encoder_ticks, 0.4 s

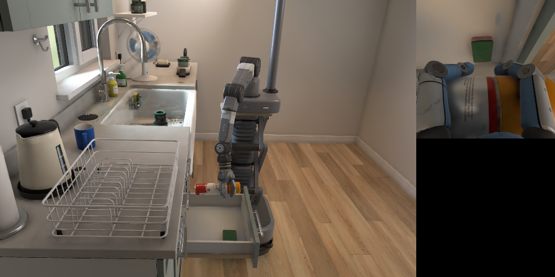R joints 23 101 59 -81 -16 17, 480 -122 184, 44 12 -89, 62 68 40, 39, tips 0 -29 120, 24 0 120, 0 23 120, -21 0 120. Torso joints 324. Camera 1755 -255 1035, -92 2 -40, 1 100 3
2306,3195,2724,1125,1860,2240,39,0,-29,120,24,0,120,0,23,120,-21,0,120,324

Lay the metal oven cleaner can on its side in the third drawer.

2304,3181,2740,1139,1864,2226,24,0,-21,118,8,4,115,6,8,115,-13,4,118,301
